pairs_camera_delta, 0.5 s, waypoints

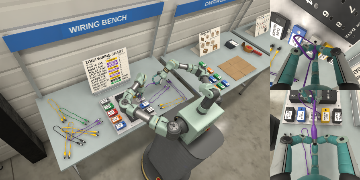R 186 -56 1599, -59 74 32, -22 -53 82, 12, tips 0 -16 131, 13 7 131, -10 6 130. L 34 55 1548, -8 64 77, -99 2 -12, 9, tips 0 12 146, 11 -6 147, -12 -5 146. Base. Camera 1332, 9 -63 -77

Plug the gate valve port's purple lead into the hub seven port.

R: position x=+0 y=+0 z=+1 grip=-12 thumb thumb_x=+0 thumb_y=+8 thumb_z=-5 index index_x=-7 index_y=-9 index_z=-6 middle middle_x=+0 middle_y=-1 middle_z=+1 | L: position x=-3 y=+13 z=+18 rotation rx=-0.6 ry=+2.0 rz=-1.7 grip=-9 thumb thumb_x=+0 thumb_y=-11 thumb_z=-5 index index_x=-17 index_y=+9 index_z=-10 middle middle_x=+16 middle_y=+8 middle_z=-9 | base forward=+0 left=+0 turn_left=+0.0
